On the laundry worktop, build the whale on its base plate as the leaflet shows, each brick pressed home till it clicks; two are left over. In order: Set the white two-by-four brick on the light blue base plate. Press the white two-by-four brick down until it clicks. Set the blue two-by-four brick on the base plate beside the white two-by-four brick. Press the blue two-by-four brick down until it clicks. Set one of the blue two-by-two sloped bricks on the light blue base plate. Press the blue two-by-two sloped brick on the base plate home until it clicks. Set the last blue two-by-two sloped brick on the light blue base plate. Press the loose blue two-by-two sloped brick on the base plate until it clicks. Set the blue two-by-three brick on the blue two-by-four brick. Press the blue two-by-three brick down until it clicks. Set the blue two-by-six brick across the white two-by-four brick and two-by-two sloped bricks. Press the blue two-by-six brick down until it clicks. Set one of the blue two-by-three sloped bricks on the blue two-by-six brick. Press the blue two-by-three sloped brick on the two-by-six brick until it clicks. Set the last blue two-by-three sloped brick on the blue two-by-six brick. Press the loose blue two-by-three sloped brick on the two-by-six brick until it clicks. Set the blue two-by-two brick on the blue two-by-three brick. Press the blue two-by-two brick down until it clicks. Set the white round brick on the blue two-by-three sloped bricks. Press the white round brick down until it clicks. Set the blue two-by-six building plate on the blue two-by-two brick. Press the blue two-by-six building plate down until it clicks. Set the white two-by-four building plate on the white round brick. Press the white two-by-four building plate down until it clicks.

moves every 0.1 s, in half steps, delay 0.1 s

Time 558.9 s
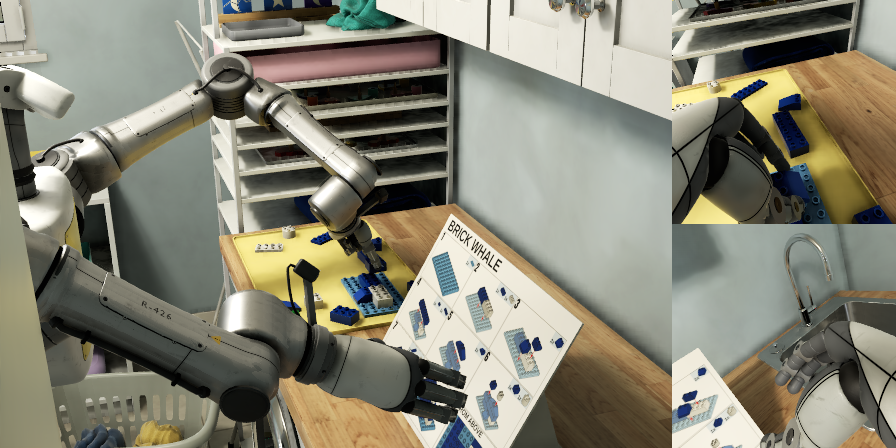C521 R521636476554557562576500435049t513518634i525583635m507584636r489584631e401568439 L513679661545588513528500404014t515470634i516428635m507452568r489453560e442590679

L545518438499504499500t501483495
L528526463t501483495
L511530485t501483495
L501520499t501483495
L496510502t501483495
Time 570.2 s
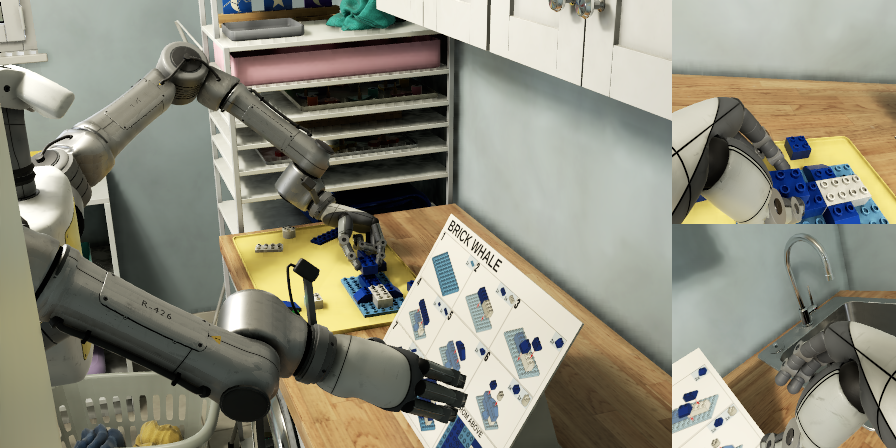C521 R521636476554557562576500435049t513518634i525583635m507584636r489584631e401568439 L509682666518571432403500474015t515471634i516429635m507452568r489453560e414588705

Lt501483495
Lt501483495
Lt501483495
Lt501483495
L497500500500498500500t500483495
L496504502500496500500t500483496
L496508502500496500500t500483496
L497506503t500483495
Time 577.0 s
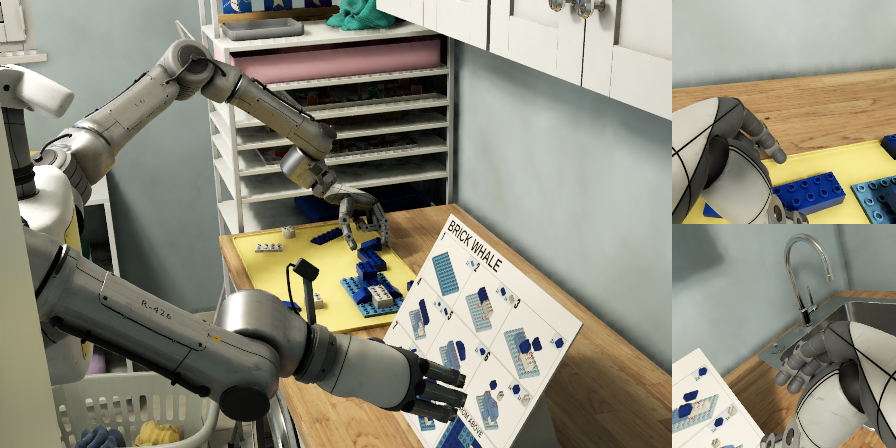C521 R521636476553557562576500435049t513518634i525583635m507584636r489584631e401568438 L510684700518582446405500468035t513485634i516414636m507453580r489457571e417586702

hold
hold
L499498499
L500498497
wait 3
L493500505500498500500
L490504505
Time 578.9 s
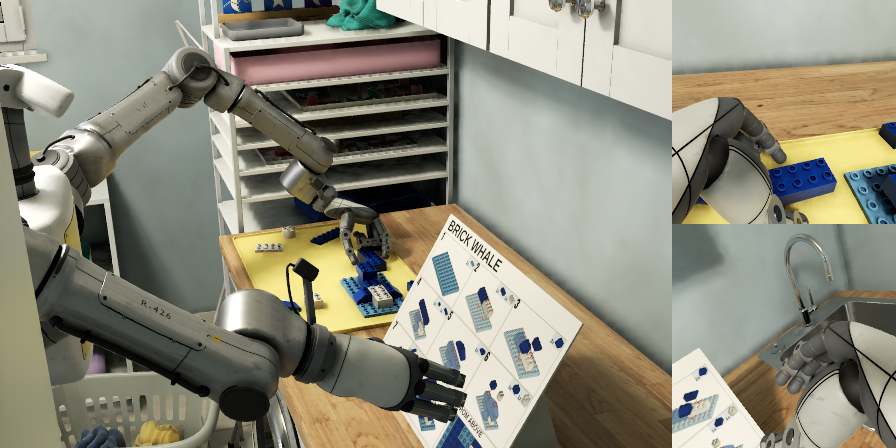C521 R521636476553557562576500435049t513518634i525583635m507584636r489584631e401568438 L511691696519582446406500466035t513485634i516414636m507453580r489457571e418590703

L499498499500502500500t501494500i500504500
Lt502491500i500507500
Lt502488500i500510500
Lt502489500i500511500
Lt502490500i500511500
Lt500498499i500504499
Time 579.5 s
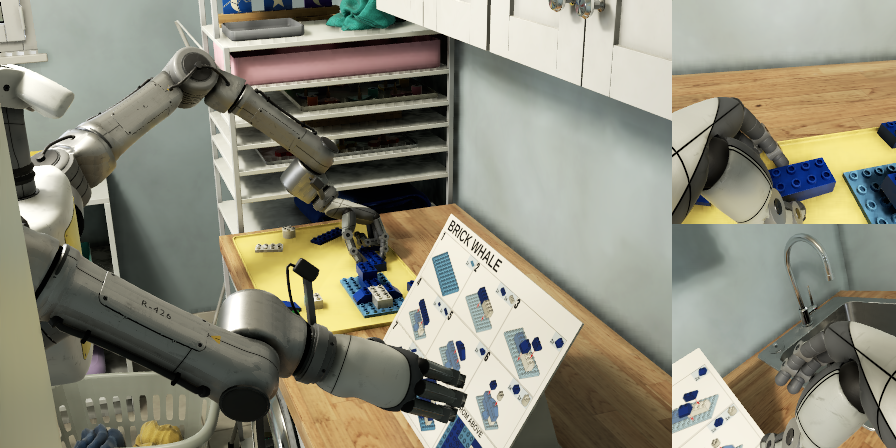C521 R521636476553557562576500435049t513518634i525583635m507584636r489584631e401568438 L511691696519582446406500467019t515473635i516423636m507453580r489457571e418590703

Lt500493498i501509498m500500498r500500498
Lt501486496i502514496m500500496r500500497
Lt501483495i502516495r500500497
Lt501482495i502516495m500500497r500500497
Lt501483495m500500497r500500497
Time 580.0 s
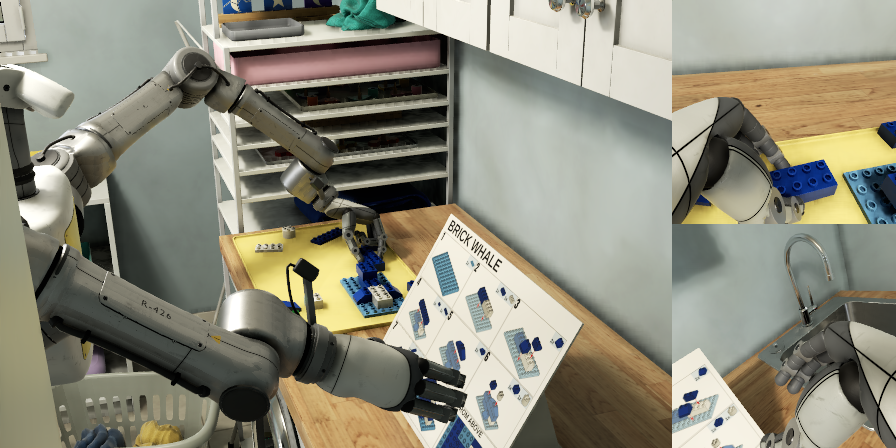C521 R521636476553557562576500435049t513518634i525583635m507584636r489584631e401568438 L511691696519582446406500467014t515470634i516428635m507453576r489457568e418590703

L497496500t501483496m500500497r500500497
L497484500t501483496m500500497r500500497
L497468497t501483496m500500497r500499497
L499450486t501483495m500500497r500499497
L500438470500502500500t501483495m500500497
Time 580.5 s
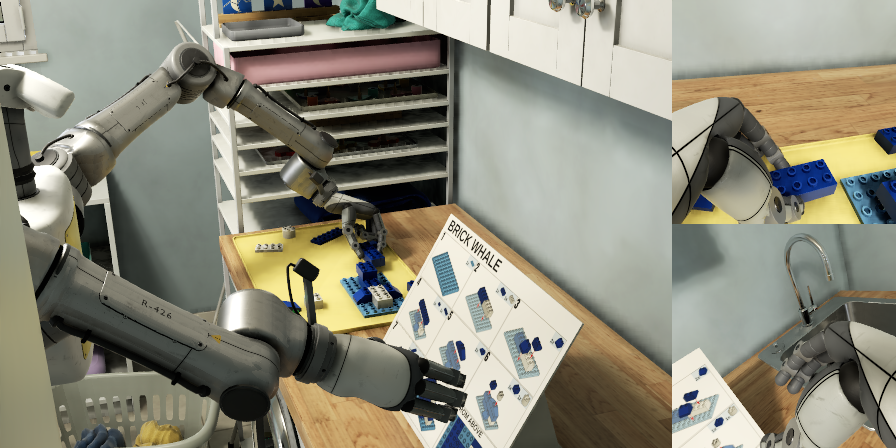C521 R521636476553557562576500435049t513518634i525583635m507584636r489584631e401568438 L511687695519582446406500467014t515470634i516428635m507453572r489456563e418588702

L500438443500504500500t501483495i503516496m500500497r500499498
L500450416500504500500t501483495m500499498
L501470398500506500500t501483495m500499498r500499499
L502488394500506500500t501484495i502517495r499498499
L503496392500506500500t501484495
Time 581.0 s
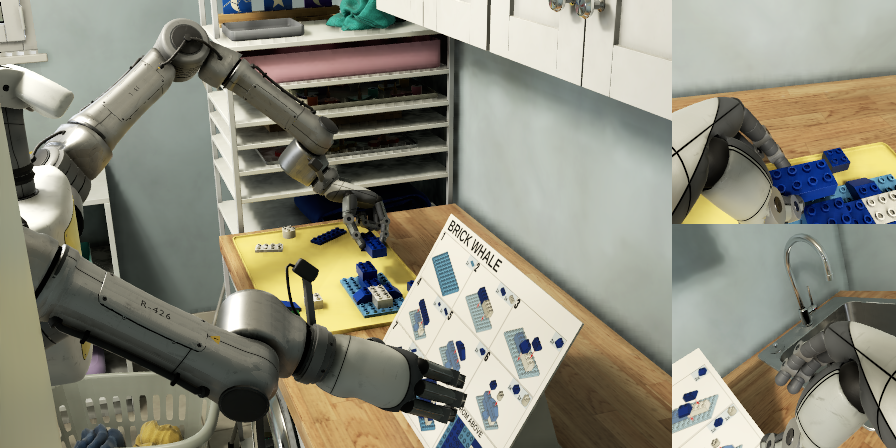C521 R521636476554557562576500435049t513518634i525583635m507584636r489584631e401568438 L511675675517582445405500470014t515470634i517427635m507452568r489455561e417575695

L503500395500506500500t501484495
L501508404t501484495
L499518418499502501500t501484495
L499526448t501484495
L497530476499502499500t501484496
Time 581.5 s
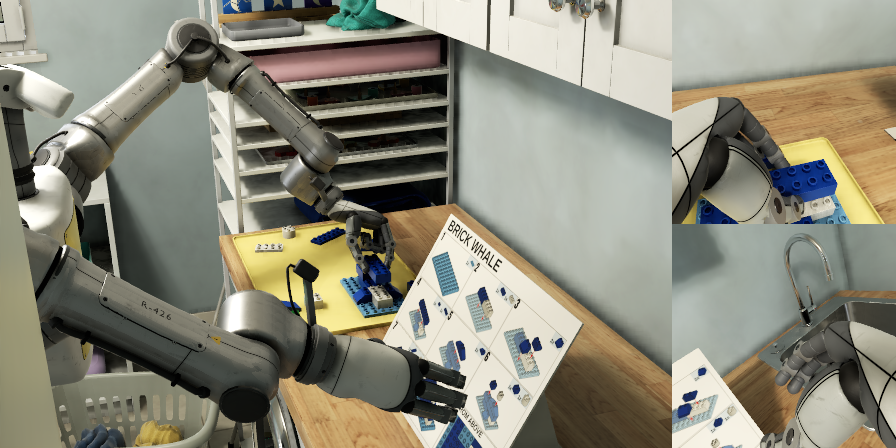C521 R521637476553557562576500435049t513518634i525583635m507584636r489584631e401568439 L512679649515582445404499473014t515470634i517428635m507452568r488453560e425575689

L498522496t501484496
L497510503t501484496
Lt501483495
Lt501483495
Lt501483495
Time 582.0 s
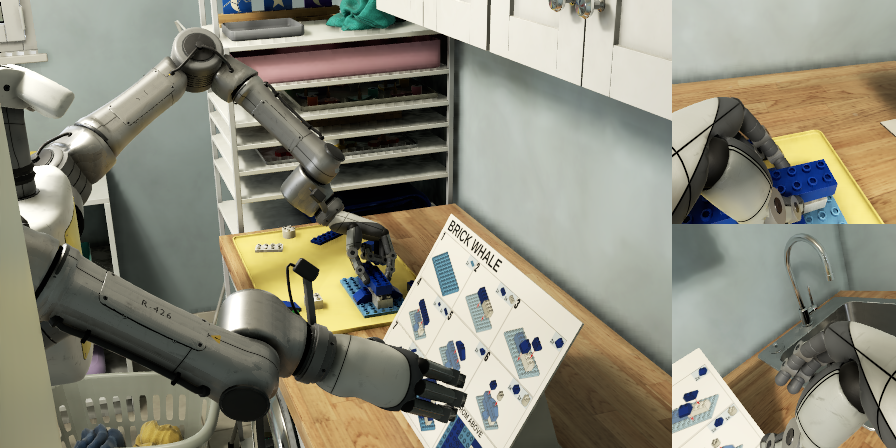C521 R521636476553557562576500435049t513518634i525583635m507584636r489584631e401568439 L512682648515582444403500474014t515470634i517428635m507452568r488453560e425579692

Lt501483496
Lt501483496
Lt501483495
L497498503t501483495
Lt501483495
L497498503t501484495
Lt501484495
Lt501484495
Lt501483495
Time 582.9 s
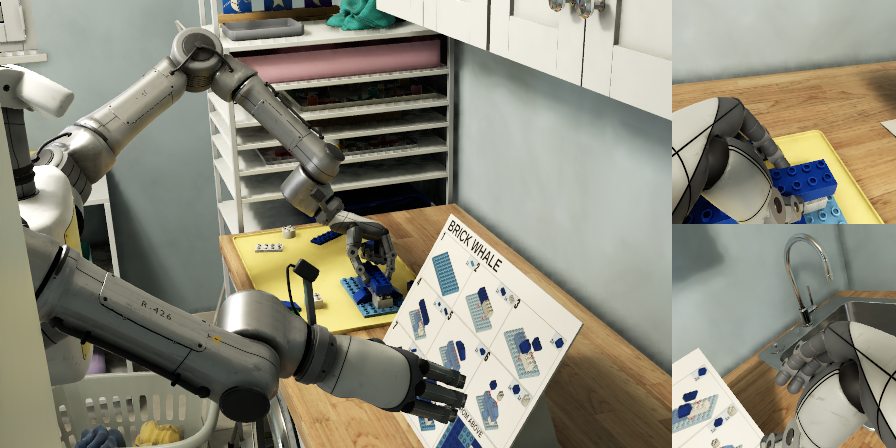C521 R521636476553557562576500435049t513518634i525583635m507584636r489584631e401568438 L512682649515582444403500474014t515470634i517428635m507452568r488453560e425579692

L496502502500498500500t501483496
L496506504500496500500t501484496
L497508506t501484495
L499508504500498500500t501483495
L497506503t501483495
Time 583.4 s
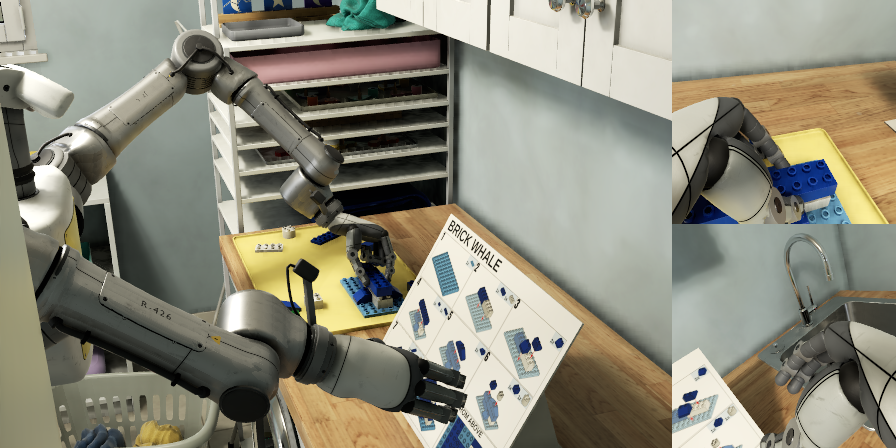C521 R521636476553557562576500435049t513518634i525583635m507584636r489584631e401568438 L512684649516582445404500472014t515470634i517428635m507452568r488453560e425581693

L496504504t501484495
Lt501484495
Lt501484495
Lt501484496
Lt501484496
Lt501483496
Lt501483496
Lt501483496
L499502501t501483495
Lt501483495
L499502501t501484495
Lt501484495
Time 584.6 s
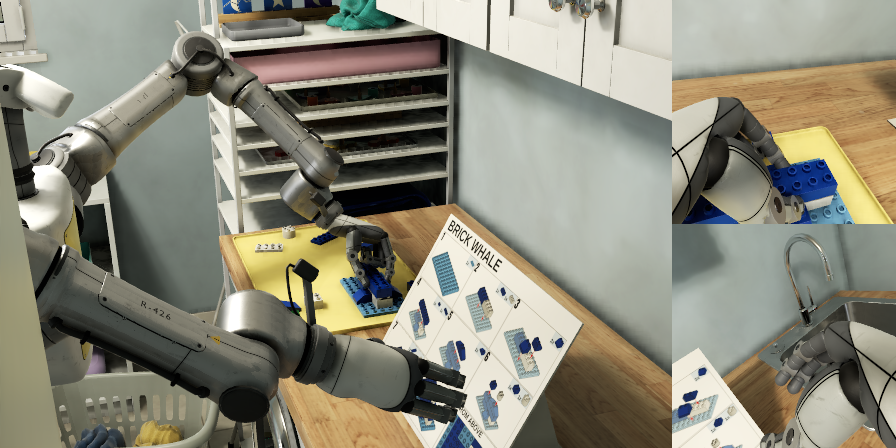C521 R521636476553557562576500435049t513518634i525583635m507584636r489584631e402568438 L512684650516582445404500472014t515470634i517428635m507452568r488453560e425582693

Lt501484496
Lt501483496
Lt501483496
Lt500492498i501508498
L499500501t500500499i500501500
Lt500501500i500499500
hold
Lt500501500i500499500
Li500499500
Lt499505500i500495500m500500501
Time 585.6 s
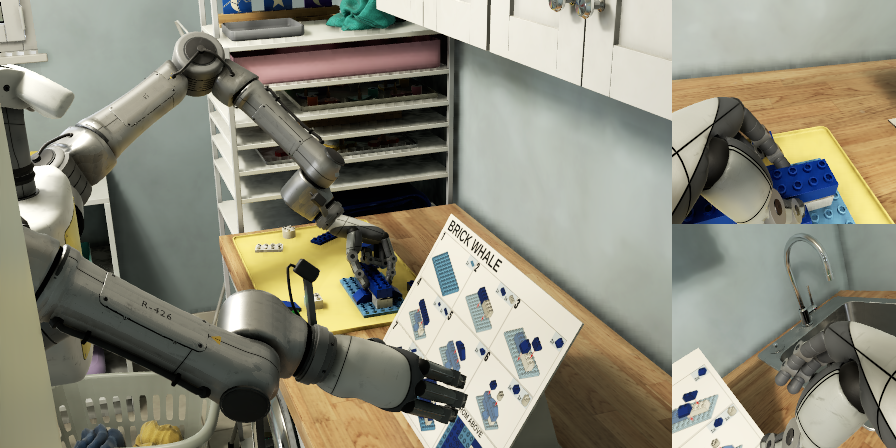C521 R521636476553557562576500435049t513518634i525583635m507584636r489584631e402568438 L513684650516582445404500472018t515473634i517426635m507452568r488453560e425582693

Lt499505500i500493500m500501506r500502505
Li500495500m500502508r500501505
Lm500502508r500501506
Lt500501500m499500506r501501506
L497496500m499499504
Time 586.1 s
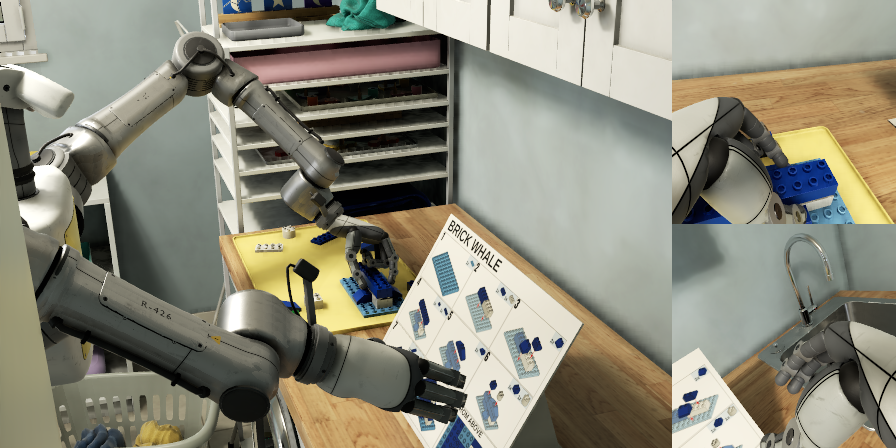C521 R521636476553557562576500435049t513518634i525583635m507584636r489584631e401568438 L513684650516582445404500472025t514478634i516420635m507454577r489455567e425582693

L499486501m500499503r501502504
L500470503r500501502
L510468504499500507500
L526478507495500514500
L533492508495500517500
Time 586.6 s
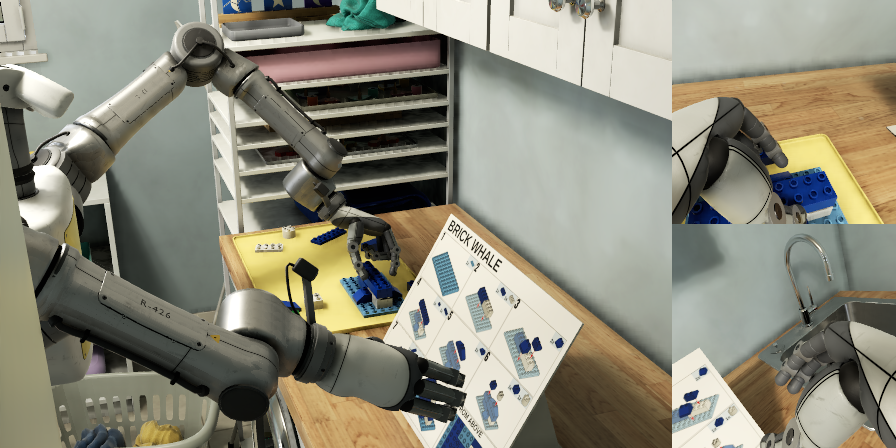C521 R521636476554557562576500435049t513518634i525583635m507584636r489584631e401568439 L515679651512582443404495472026t514478634i517420635m507453580r489456571e429573684

L526508507498500514500
L514518505
L503518506
L496520504500498500500
L497526500
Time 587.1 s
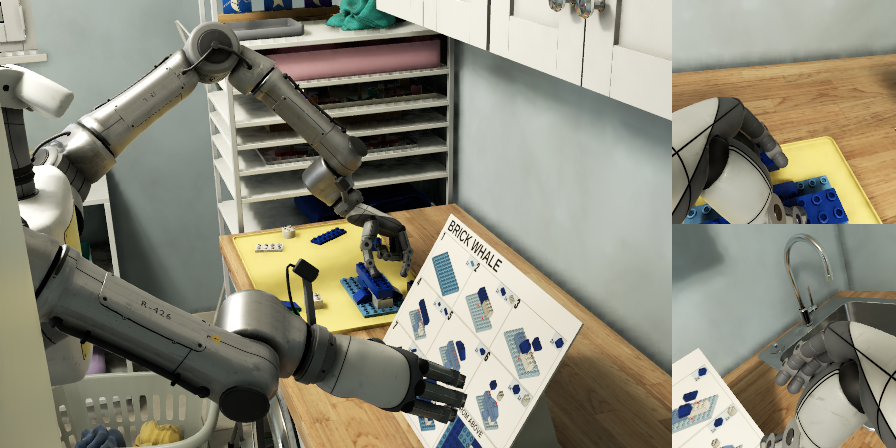C521 R521636476554557562576500435049t513518634i525583635m507584636r489584631e402568439 L519681652507581442405488472027t514479634i517420635m507453580r489456571e435573675

L499532499
L499534499
L497538497t501496501
hold
L499530499t501495501
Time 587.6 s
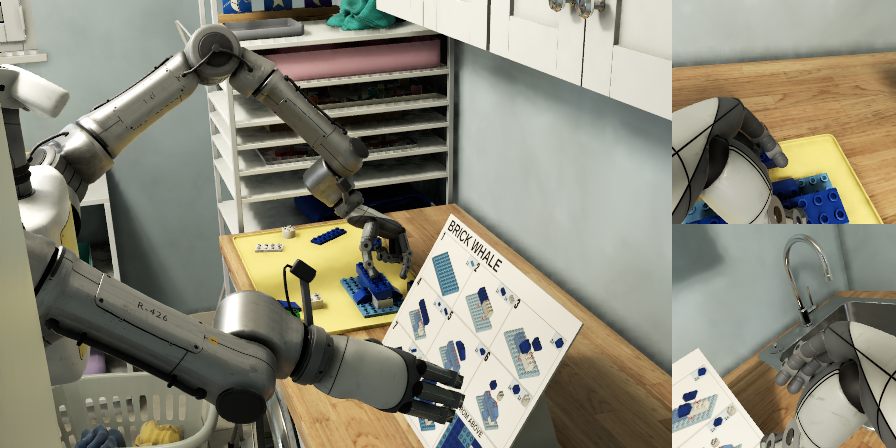C521 R520636475554557562576500435049t513518634i525583635m507584636r489584631e402568438 L519682652505581441405485471029t513481633i517420635m507453580r489456571e437574674

L499518499t501495501
L496506499t501494501
L496494499e484498521
L496482510t501493500e483496522
L500470524t501496500e480492522
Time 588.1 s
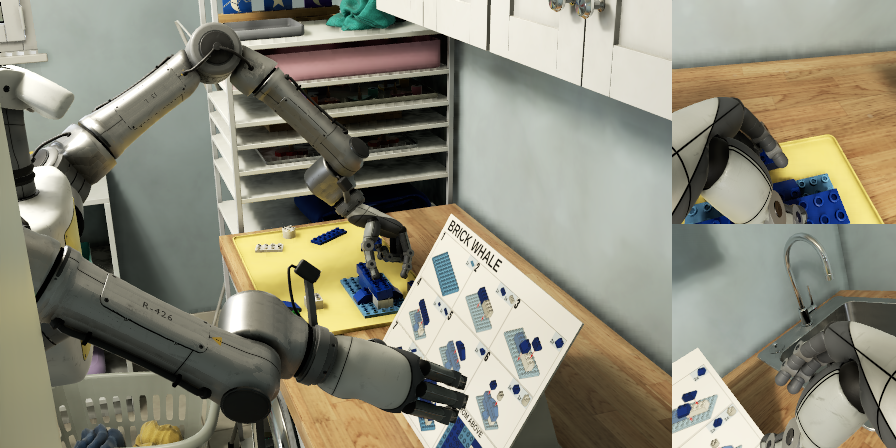C521 R521637475553557562576500435049t513518634i525583635m507584636r489584631e401569439 L520680652506581442405486472024t514476635i517420635m507453580r489456571e435573674

L499470531t500502499e485494516
L498484517e495500509
hold
Lt500502500
hold
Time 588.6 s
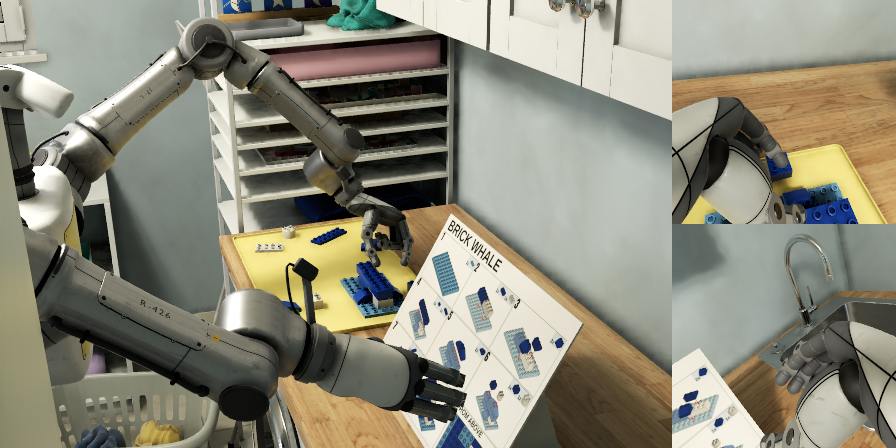C521 R521636476554557562576500435049t513518634i525583635m507584636r489584631e401568439 L520677656507581442405488471026t514478634i517420635m507453580r489456571e433571677

hold
L488498513
L480500522
L484514518
L492528509
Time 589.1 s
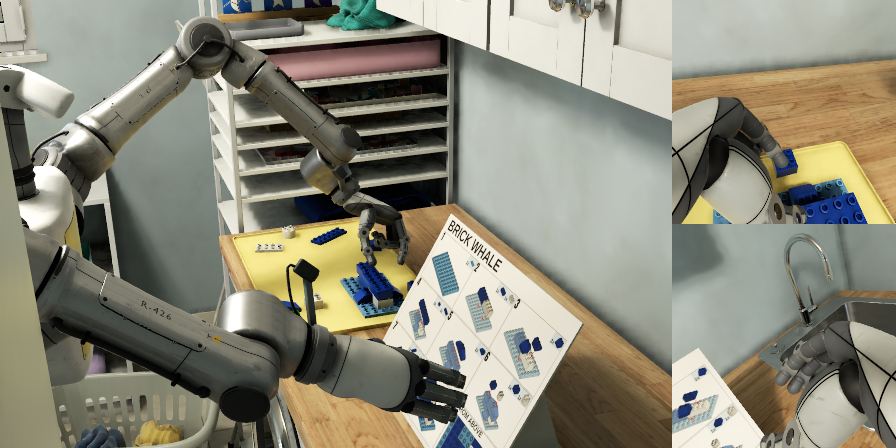C521 R521636476553557562576500435049t513518634i525583635m507584636r489584631e401568439 L518677658507582443405488471026t514479634i517420635m507453580r489456571e431571679

L497530503
L497524503
L497516500
L494524500
L496530502
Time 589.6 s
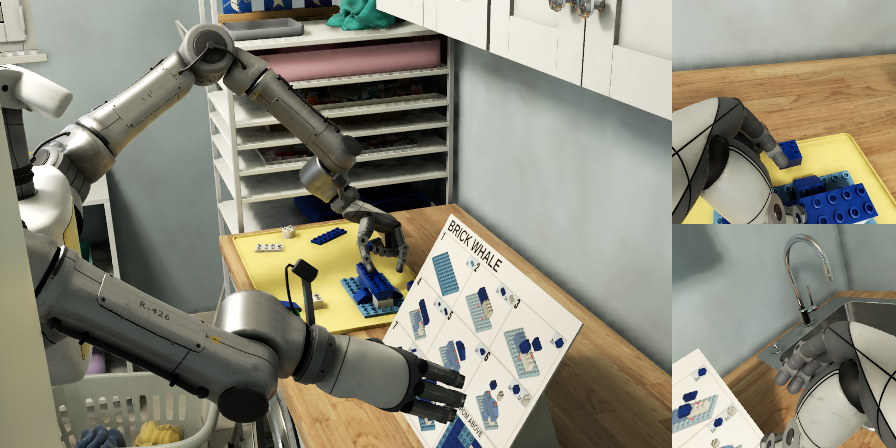C521 R520636475554557562576500435049t513518634i525583635m507584636r489584631e402568438 L517682659507581442405487471026t514478633i517420635m507453580r489456571e432575681

L499536501
L499538501
L497534500
L496524502t500501502
L496510502
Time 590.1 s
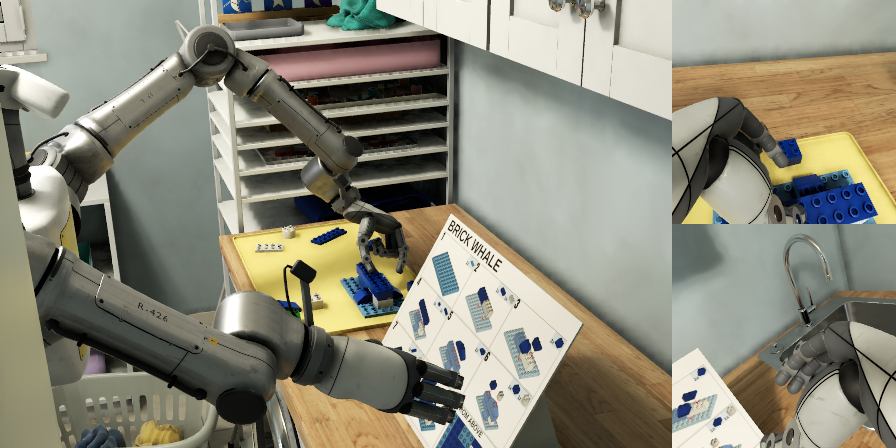C521 R520637475554557562576500435049t513518634i525583635m507584636r489584631e402568439 L518682659505581442405485471026t514478633i517420635m507453580r489456571e434576680

L494498500
L496486502
L497474516
L500464530
L500476524t500500499
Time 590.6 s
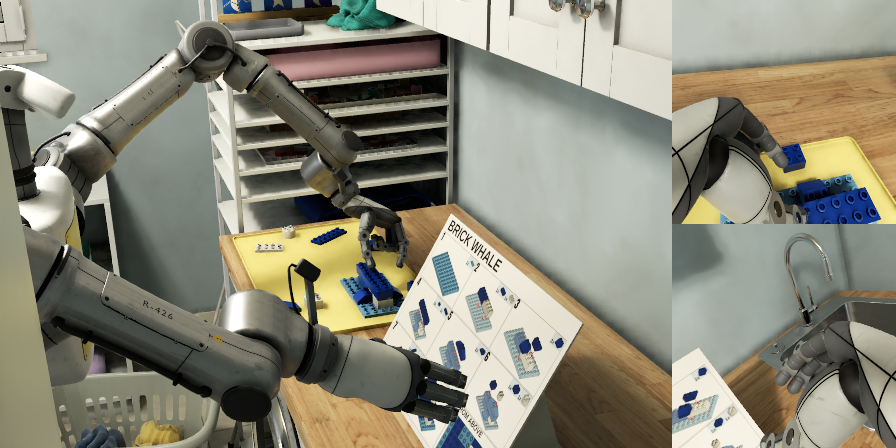C521 R521636476553557562576500435049t513518634i525583635m507584636r489584631e401568439 L518678661507581442405487471027t514479635i517420635m507453580r489456571e431573680

Lt500499499
hold
hold
L499498486
L503498467
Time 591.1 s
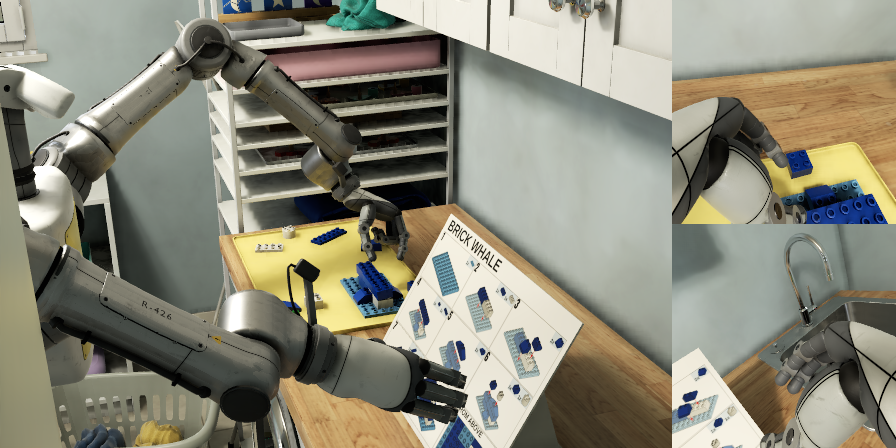C521 R521636476553557562576500435049t513518634i525583635m507584636r489584631e401568439 L518677663507581442405488471026t514478634i517420635m507453580r489456571e430572680

L507498447
L510500436499500499500
L511504431
L508510437
L505518459
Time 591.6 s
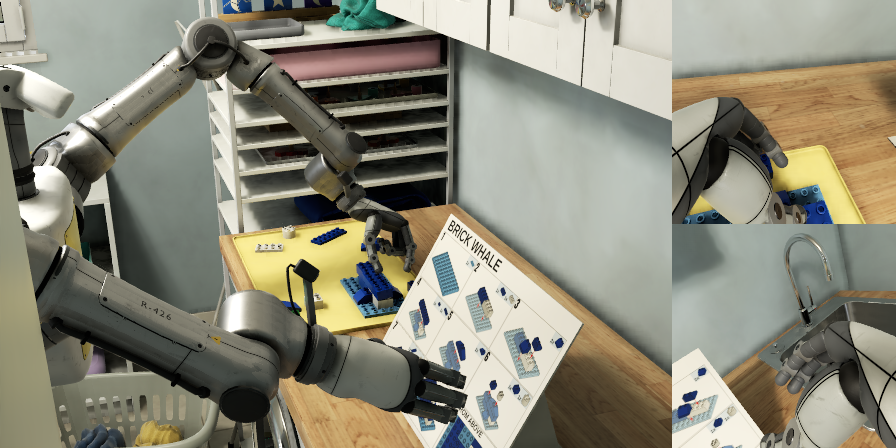C521 R521636476553557562576500435049t513518634i525583635m507584636r489584631e401568439 L521677648507581442405488471026t514478634i517420635m507453580r489456571e434571674

L499524480
L498522496
L497518500
L497518500
L497524500
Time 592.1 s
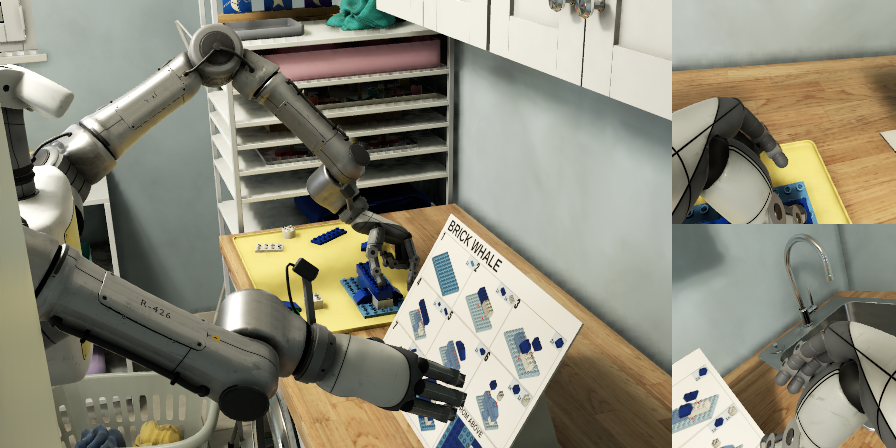C521 R521636476554557562576500435049t513518634i525583635m507584636r489584631e401568439 L522682643507581442405488471026t514478634i517420635m507453580r489456571e437574673

L499532501t500501501
L499538501
hold
hold
L496522502
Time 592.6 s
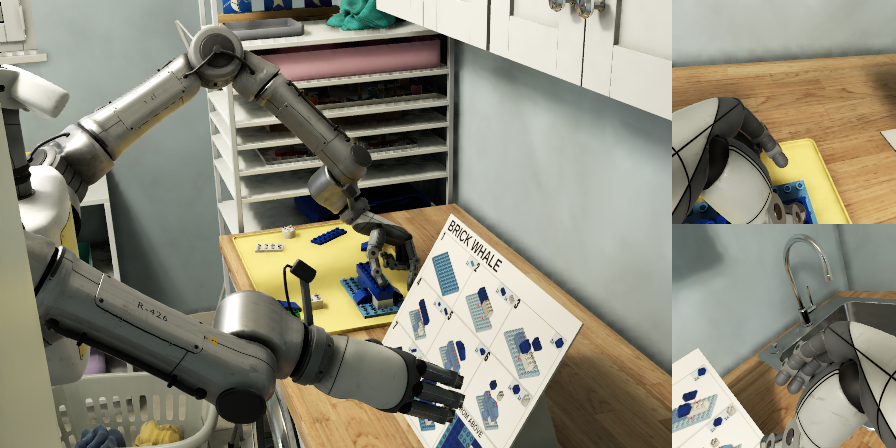C521 R520636475554557562576500435049t513518634i525583635m507584636r489584631e402568439 L522682643506580441405486471025t514477633i517420635m507453580r489456571e439575672

L494510500t500503502
L496496502
L497484503t499504501
L498472517
L497466530t500501499
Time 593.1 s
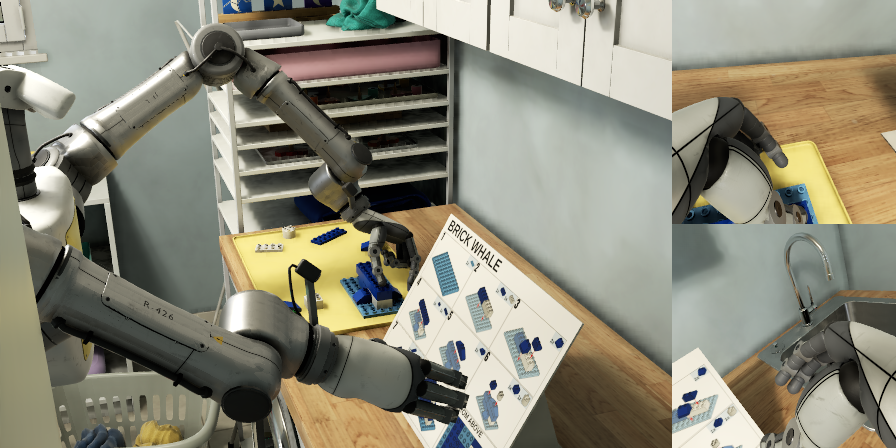C521 R521637476553557562576500435049t513518634i525583635m507584636r489584631e401568439 L522680645507581442405487471028t513480635i517420635m507453580r489456571e437572672

L497476524t500499499
L499490510
Lt500499500
hold
hold
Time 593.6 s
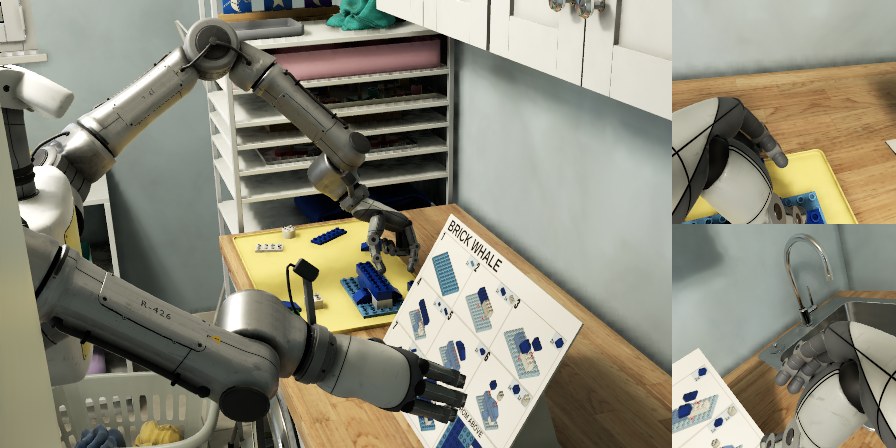C521 R521636476553557562576500435049t513518634i525583635m507584636r489584631e401568439 L523677648507581442405488471027t514479634i517420635m507453580r489456571e436571672

hold
L490492518
L480490534
L473500548
L473514551
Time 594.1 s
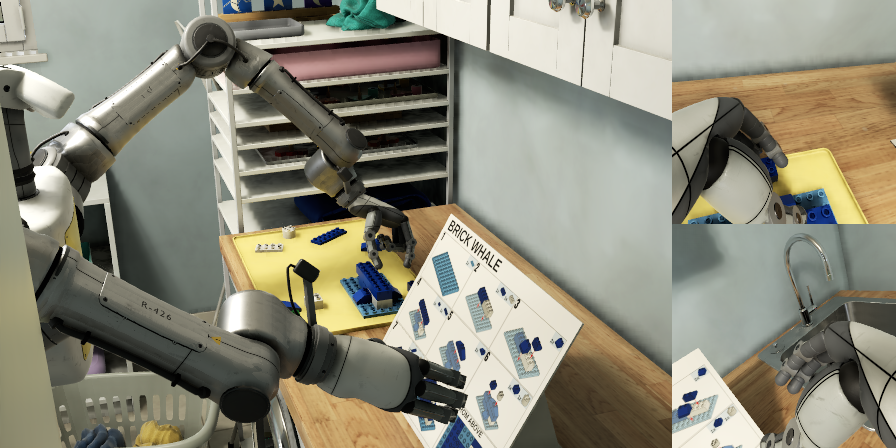C521 R521636476553557562576500435049t513518634i525583635m507584636r489584631e401568439 L519676654508581442405488471027t514479634i517420635m507453580r489456571e432570676

L481526539
L490532520
L496528504
L497520500
L496520499
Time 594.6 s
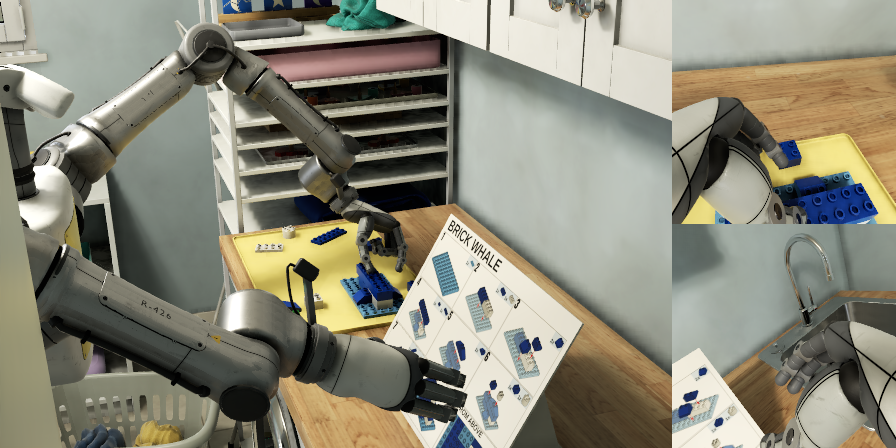C521 R521636476554557562576500435049t513518634i525583635m507584636r489584631e401568438 L517681659507581442405488471027t514479634i517420635m507453580r489456571e432575682

L497528500500500500500t500499500
L499534499
L499540499
Lt500499501
hold
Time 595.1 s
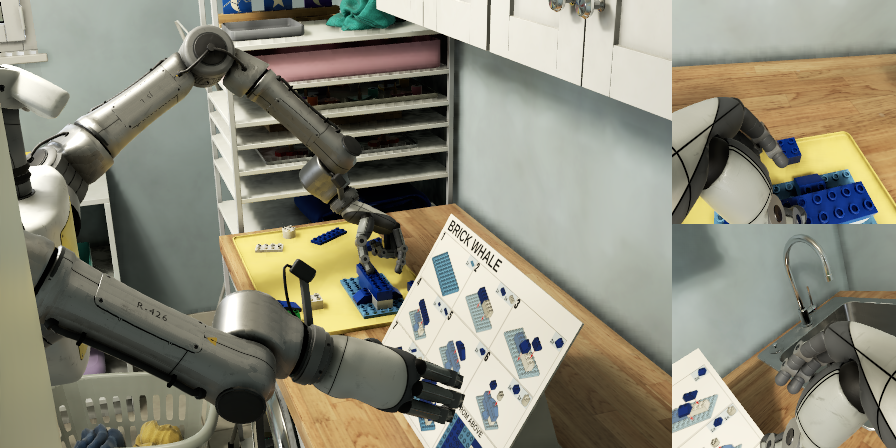C521 R520636475554557563576500435049t513518634i525583635m507584636r489584631e402568439 L517682659506580440405486472027t514479633i517420635m507453580r489456571e433576681

L499526499
L497512497
L497498497
L497484500t500498501
L498472514
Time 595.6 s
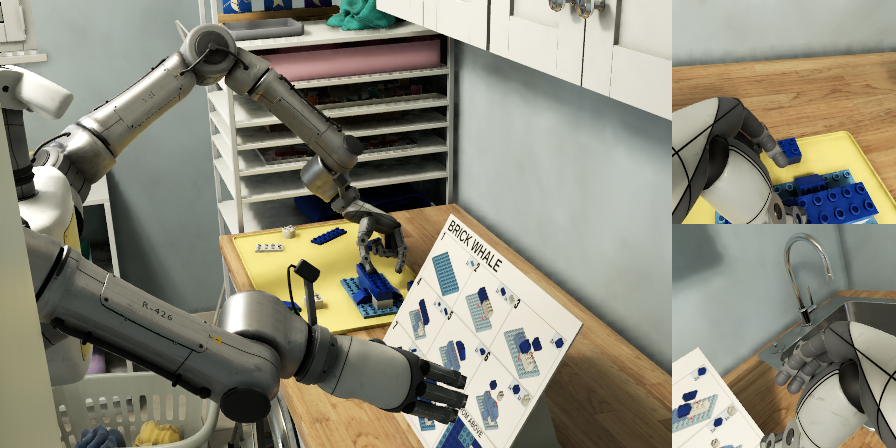C521 R521637476553557562576500435049t513518634i525583635m507584636r489584631e402568439 L517682659505581441405485472027t514479634i517420635m507453580r489456571e433575680

L501464528e484490512
L500476524t500501499
hold
hold
hold
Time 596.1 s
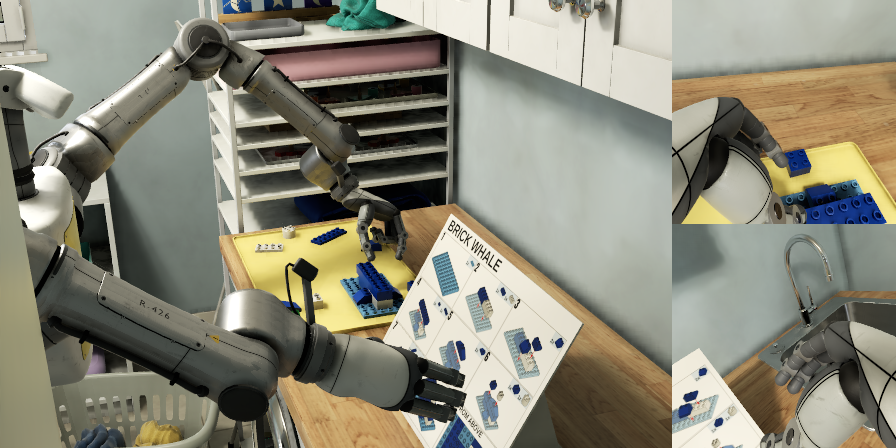C521 R521636476554557562576500435049t513518634i525583635m507584636r489584631e401568439 L518676663507581442405488471026t514478634i517420635m507453580r489456571e430572682

hold
hold
hold
L497498500
hold
hold
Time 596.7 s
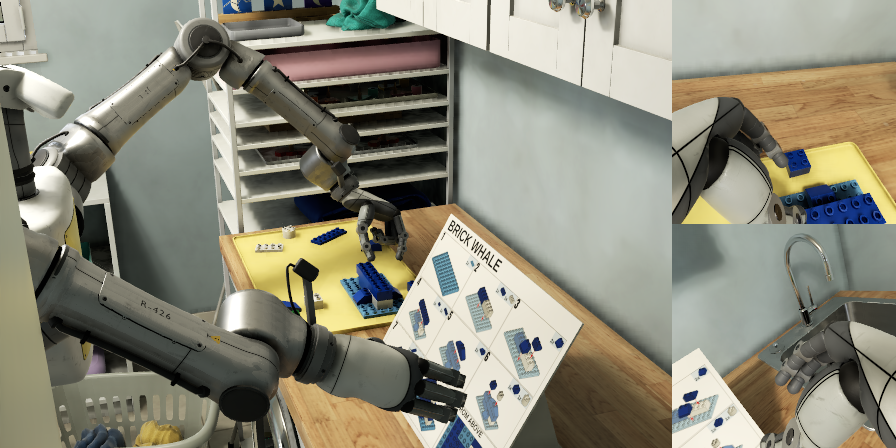C521 R521636476553557562576500435049t513518634i525583635m507584636r489584631e401568439 L518676663507581442405488471027t514479634i517420635m507453580r489456571e430572682

hold
L498494485
L500490465
L504498447
L506512443
L502528462
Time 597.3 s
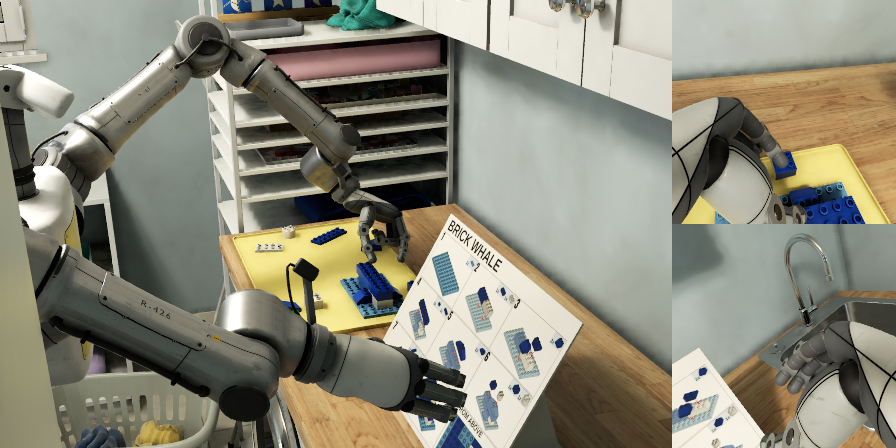C521 R521636476554557562576500435049t513518634i525583635m507584636r489584631e401568439 L519676654507581442405488471027t514479634i517420635m507453580r489456571e432571677

L501534484
L497528497
L496520502499500499500
L496518502
L496524502t500500501
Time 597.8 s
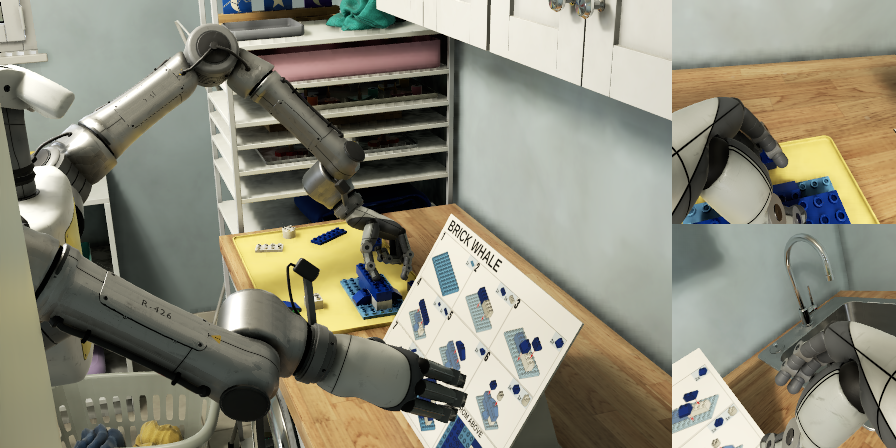C521 R521636476553557562576500435049t513518634i525583635m507584636r489584631e401568439 L519682651507581441405488471026t514479633i517420635m507453580r489456571e434575678

L499532501
L499538501
L497540500
L497536500
L497524500t500501502
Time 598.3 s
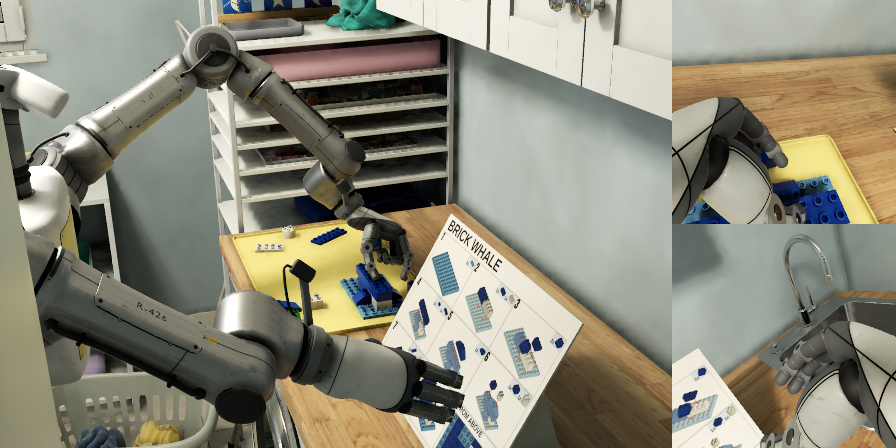C521 R520636475554557563576500435049t513518634i525583635m507584636r489584631e402568439 L519682651506580440405486471026t514478633i517420635m507453580r489456571e436576677

L496510502t500501502
L494498500t500501502
L496484502t500502501
L497472516
L500464530t500501499
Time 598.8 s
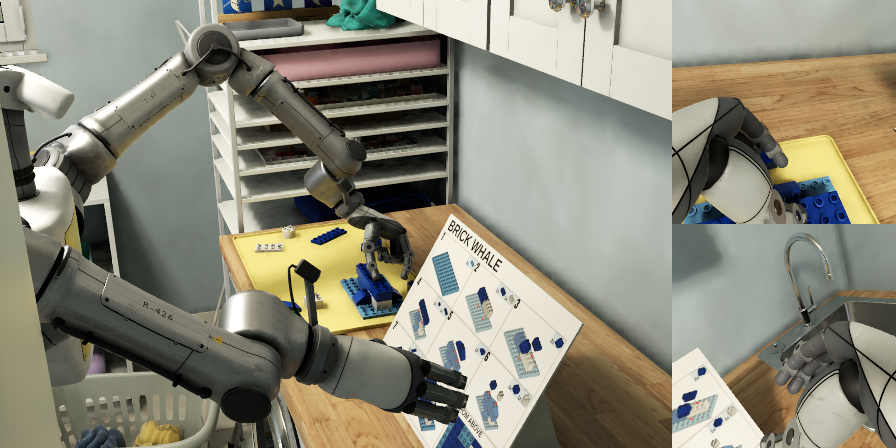C521 R521637476553557562576500435049t513518634i525583635m507584636r489584631e402568439 L519681651506581441405486472026t514479635i517420635m507453580r489456571e435574677

L500476524t500499499
hold
hold
hold
L497498503
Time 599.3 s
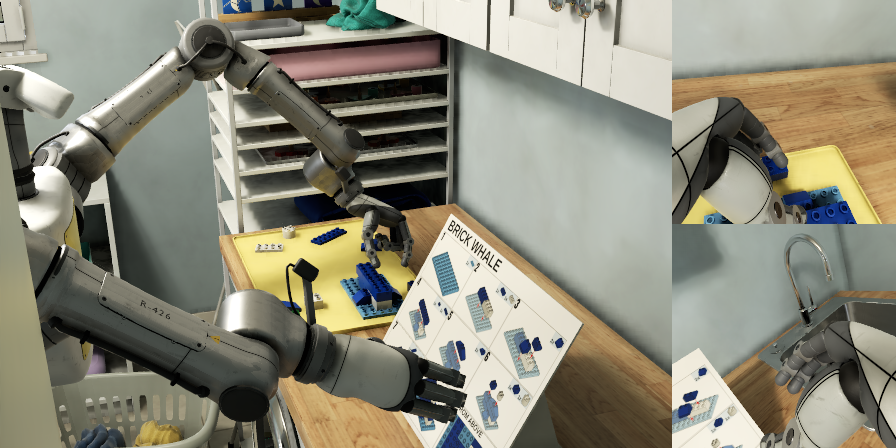C521 R521636476553557562576500435049t513518634i525583635m507584636r489584631e401568439 L520677655507581441405488472026t514479634i517420635m507453580r489456571e432572677

hold
L486496501
L469492496500500497500
L449486491497498494500
L426484490495496490500
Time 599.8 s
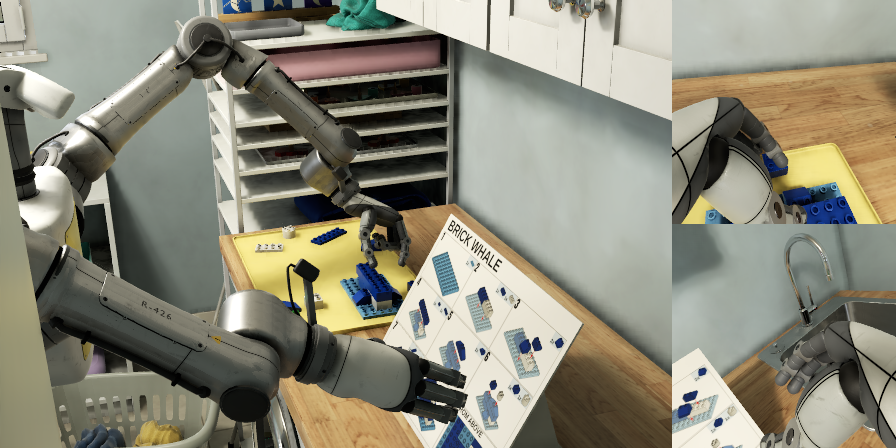C521 R521636476553557562576500435049t513518634i525583635m507584636r489584631e401568439 L517676654508581441405489471026t514479634i517420635m507453580r489456571e430571679

L407488486495496488500
L394494483492496485500
L391502480492496485500e383580623
L390510481492496485500e373616623
L396518484491496486500e379618598
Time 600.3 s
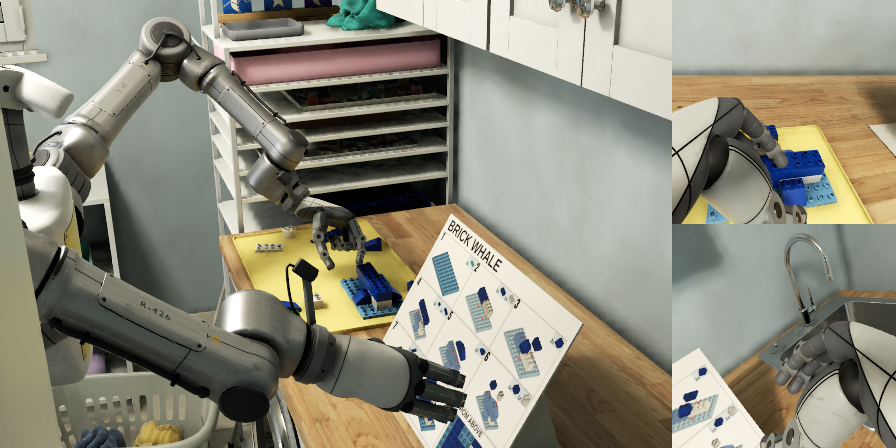C521 R521636476553557562576500435049t513518634i525583635m507584636r489584631e401568438 L491674649522576438406500467026t514479634i517420635m507453580r489456571e398585711

L406522488492496488500e400606566
L424520488495496490500e421580542
L446516491497498492500e450552522
L468512493e474532511
L487506496e490516505
